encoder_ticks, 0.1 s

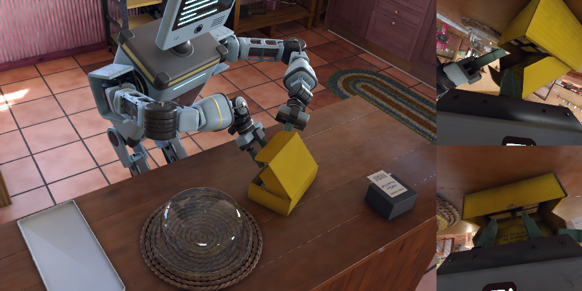R joints 135 19 -107 112 59 -70 93, 546 -12 102, 64 12 -76, -17 99 2, 53. L joints 113 55 -91 110 127 -20 -32, 552 88 140, 34 -88 -33, 89 41 -20, 0. Torso joints 395. Base. Camera 1181 -1027 1104, -50 60 -63, 74 67 5
3584,2266,832,3324,2716,1251,3110,53,3332,2670,1009,3295,3495,1816,1683,0,395,0,0,2048

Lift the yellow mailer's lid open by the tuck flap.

3583,2266,832,3323,2716,1251,3110,53,3331,2670,1010,3294,3495,1816,1682,0,395,0,0,2048
